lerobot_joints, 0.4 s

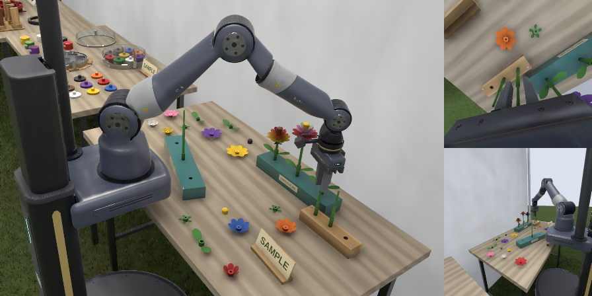R joints 37 56 62 0 62 -18, 512 -344 148, 1 0 -100, 33 94 0, 24. Torso joints 550. Base. Camera -359 -1013 876, 52 69 -51, 82 -57 6
{"j1.pos": 37.4, "j2.pos": 55.5, "j3.pos": 62.3, "j4.pos": 0.2, "j5.pos": 61.8, "j6.pos": -18.3, "grip.pos": 22, "t1.pos": 549.7, "forward.pos": 0.0, "left.pos": 0.0, "turn_left.pos": 0.0}

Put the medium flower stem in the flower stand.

{"j1.pos": 37.4, "j2.pos": 56.5, "j3.pos": 62.6, "j4.pos": 0.2, "j5.pos": 60.4, "j6.pos": -18.3, "grip.pos": 22, "t1.pos": 549.7, "forward.pos": 0.0, "left.pos": 0.0, "turn_left.pos": 0.0}
